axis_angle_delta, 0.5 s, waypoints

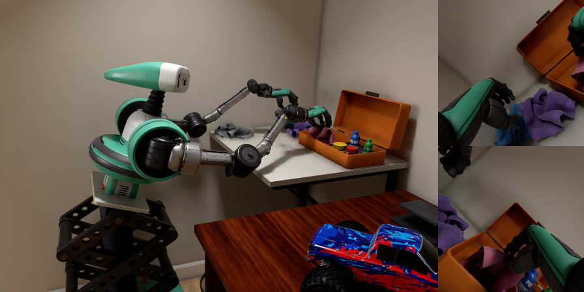R 860 -20 103, 69 -1 -73, 71 21 67, 3, tips 13 32 124, 22 49 125, 4 51 126, -12 47 122, -28 49 109. L 831 207 131, 53 -1 -85, -84 15 -53, 30, tips 15 -24 125, 21 -69 125, 4 -69 125, -12 -70 122, -28 -71 109. Base. Camera -102 -1298 498, 33 89 -31, 94 -35 1

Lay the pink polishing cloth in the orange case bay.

right position: 1.0 -0.1 -1.0; rotation: -0.89 -0.45 -0.09 0.5; gripper: 0.0; thumb: 0.3 1.2 -0.3; index: -0.1 -0.7 -0.3; middle: -0.1 -0.4 -0.3; ring: 0.0 -0.1 0.0; little: 0.0 0.1 0.0
left position: 0.0 0.0 -0.1; gripper: 3.1; thumb: 0.0 0.0 0.0; ring: 0.0 0.0 0.0; little: 0.0 0.0 0.0
